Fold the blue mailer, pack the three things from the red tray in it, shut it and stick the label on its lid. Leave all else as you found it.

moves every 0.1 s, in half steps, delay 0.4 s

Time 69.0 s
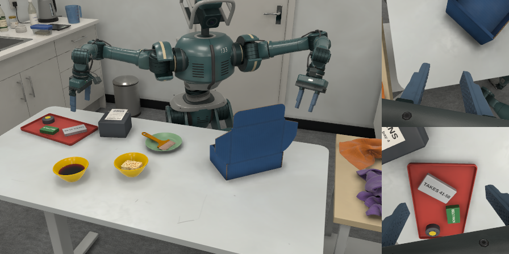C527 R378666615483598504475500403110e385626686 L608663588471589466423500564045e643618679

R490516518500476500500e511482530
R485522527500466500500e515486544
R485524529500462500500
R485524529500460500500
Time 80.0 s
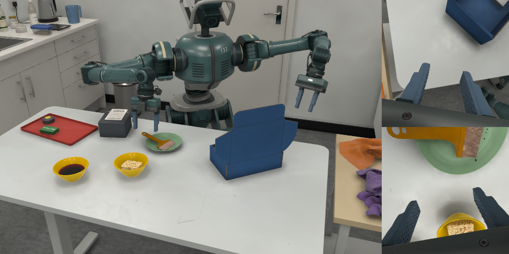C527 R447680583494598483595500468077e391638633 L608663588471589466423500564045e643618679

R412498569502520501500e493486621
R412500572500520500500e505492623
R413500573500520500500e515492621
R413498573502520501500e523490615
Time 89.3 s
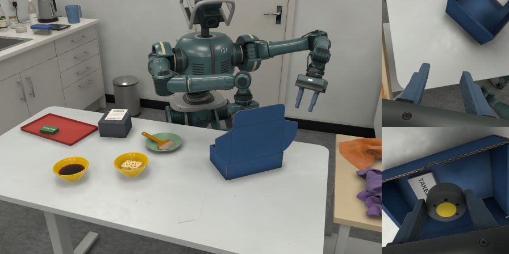C527 R549679564505599484596500529055e475634592 L608663588471589466423500564045e643618679

R501542498500500500490
R504582495
R502598494
R503584497
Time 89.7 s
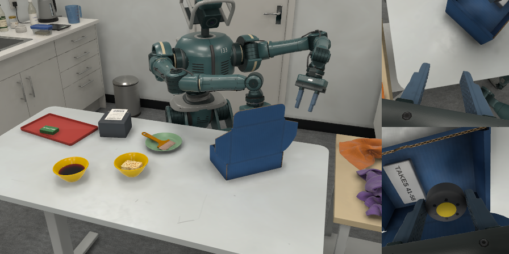C527 R557679561506598484594500534055e484634594 L608663588471589466423500564045e643618679

R501564498
R501546498500500500510
R501524498500500500509
hold
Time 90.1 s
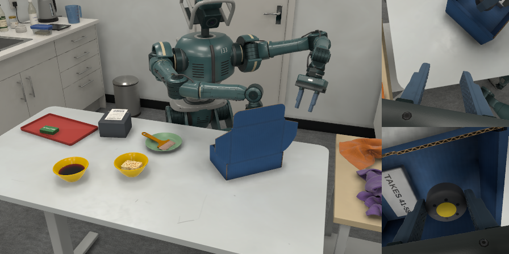C527 R558693560506598484594500534054e484640595 L608663588471589466423500564045e643619679

R500500500
R500496500
R499476502
R499452502
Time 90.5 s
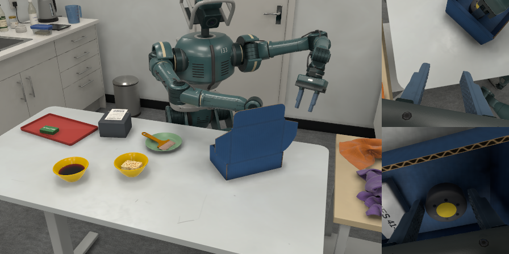C527 R558703559506598484594500534063e485645595 L608663588471589466423500564045e643619679

R499440502
R496438505500500500503
R482428508500504500500
R461422511500512500500
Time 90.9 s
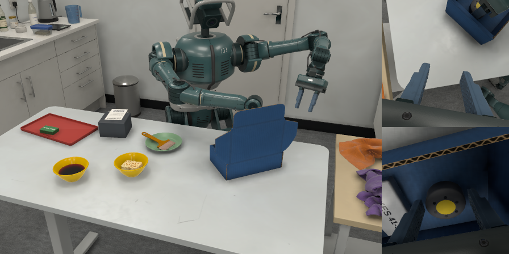C527 R558700560506598484594500534063e485645595 L608663588471589466423500564045e643619679

R431446519500522500500
R408478527500528500500
R396496532502532501500
R393500532502532501500
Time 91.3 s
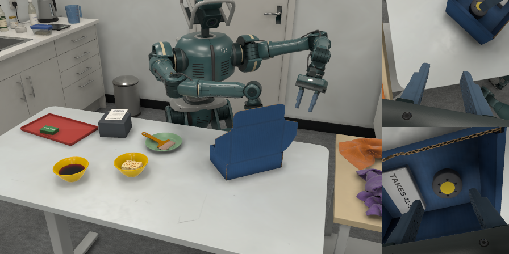C527 R555685561506598483595500532066e482638594 L608663588471589466423500564045e643619679

R393500532502534501500
R393502532503534500500e404514507
R394502531503534500500
R393502526502534501500
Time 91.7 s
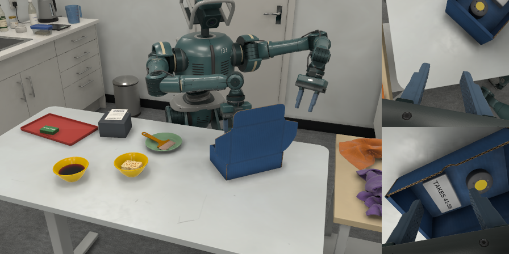C527 R536680567502598482599500512066e465634591 L608663588471589466423500564045e643619679

R390502524502534501500
R390500521502534501500
R391500519502532501500
R391500519502532501500
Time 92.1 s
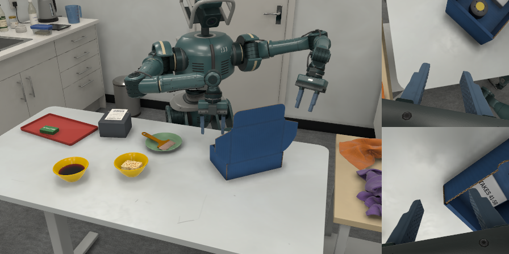C527 R514680573498598482599499488066e444636592 L608663588471589466423500564045e643618679

R391500519500534500500
R391500519500534500500
R391500519502534501500
R394500519502534501500
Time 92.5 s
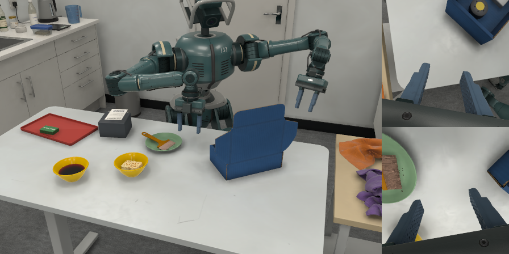C527 R491680577494598483594500465066e424637599 L608663588471589466423500564045e643618679

R392498521502532501500
R393498524502532501500
R396500529500532500500
R396500535500532500500
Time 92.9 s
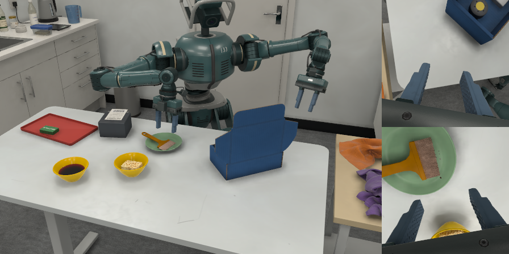C527 R468680582490598485582500442066e405637613 L608663588471589466423500564045e643618679

R398498539499532502500
R398498542500532503500
R400498543502532501500e473498601
R401498544500530500500e482502603
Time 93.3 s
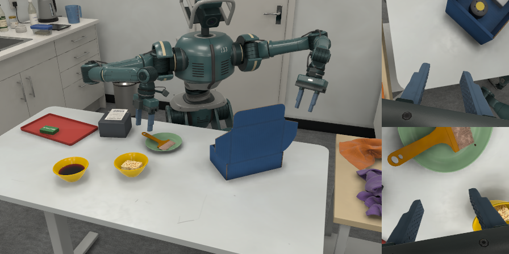C527 R445680587488599488566499425066e391636632 L608663588471589466423500564045e643618679

R401500544500530500500e490502600
R400500543502532501500e497498592
R400500543502532501500e502498586
R400498543502530501500e506498582
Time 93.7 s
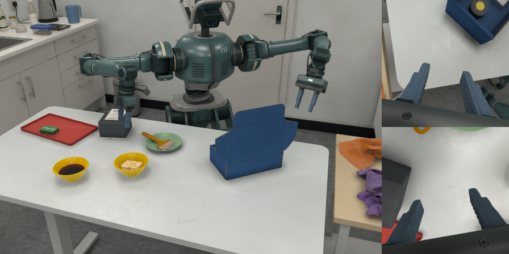C527 R423679596485598492546500411066e383635654 L608663588471589466423500564045e643618679

R400498543500530500500e511498570
R398498542500532500500e512500560
R398498539500532503500e511502549
R398498536500532503500e510500535
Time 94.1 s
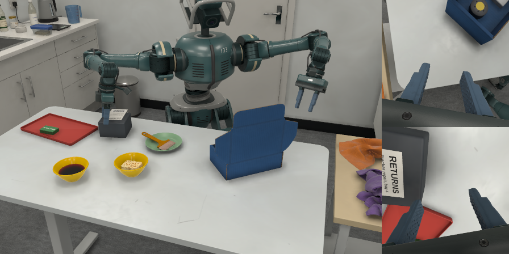C527 R402679606483599496525500403066e382635675 L608663588471589466423500564045e643618679

R398500533500532500500e508496525
R397498530500532500500e504496511
R394498531500532503500e502500507
R394500531500532503500
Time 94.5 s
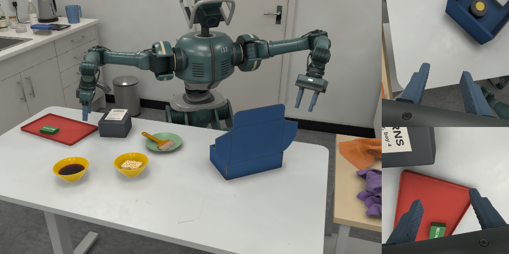C527 R381679615483598500502500400066e385635688 L608663588471589466423500564045e643618679

R397500530500532500500
R404498528500530500500
R440498517500518503500
R479500506500506503500
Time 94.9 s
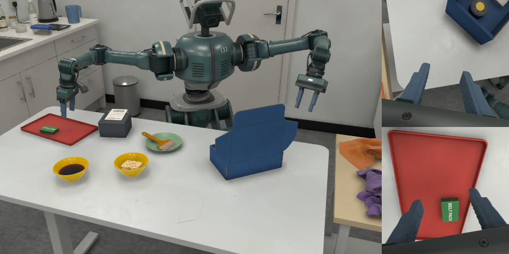C527 R358679622483599504478500402066e386635691 L608663588471589466423500564045e643618679

R498500499
hold
hold
hold
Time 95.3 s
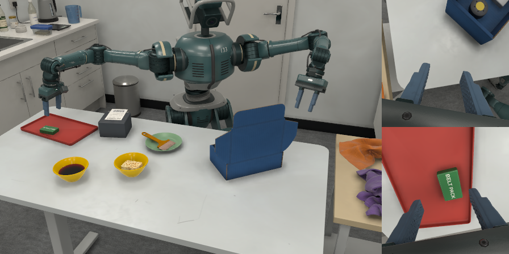C527 R342679627484599507462500408066e385633689 L608663588471589466423500564045e643618679

hold
R501500498
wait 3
R489532501500498500497e498514499
R476566503
R472580505
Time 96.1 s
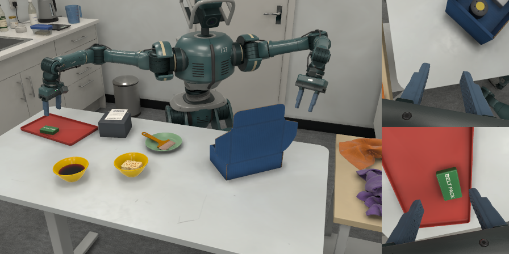C527 R343679626484598507462500408066e385633689 L608663588471589466423500564045e643618679

R474574506
R480560504e500516494
R486548504500498500500
R489538504
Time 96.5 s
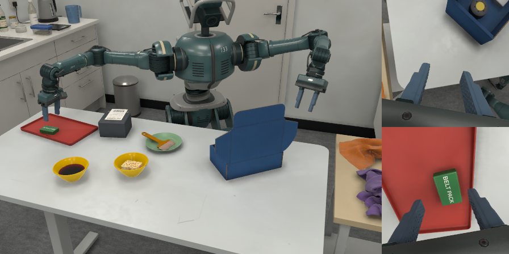C527 R339688627484598507463500407063e385635689 L608663588471589466423500564045e643618679

R490530505
R495518503
hold
R500500500
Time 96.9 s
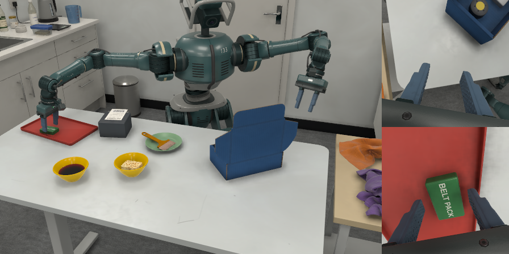C527 R336700628484598507464500407063e384638687 L608663588471589466423500564045e643618679

R500500500500500500493
hold
hold
R500500500500500500493
hold
